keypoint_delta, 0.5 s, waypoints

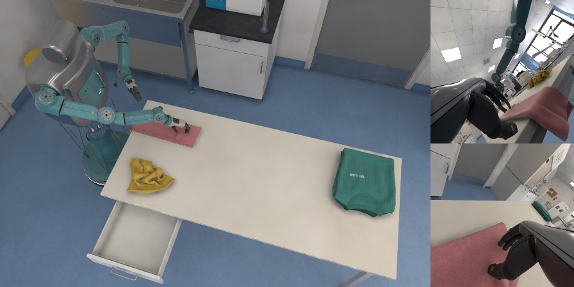R -263 1826 1209, 3 100 0, 100 -3 2, 42, tips 16 18 125, 21 76 125, 4 76 125. L -548 1798 1435, 42 65 -64, -35 76 54, 50, tips 15 -14 124, 21 -79 125, 4 -80 125. Base. Camera 2678, -3 85 52, 100 3 0

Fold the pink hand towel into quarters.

R463496506494500502503501502t500499500i500501500m500501500 L500500500498503502501497497t500500500i500499500m499500501
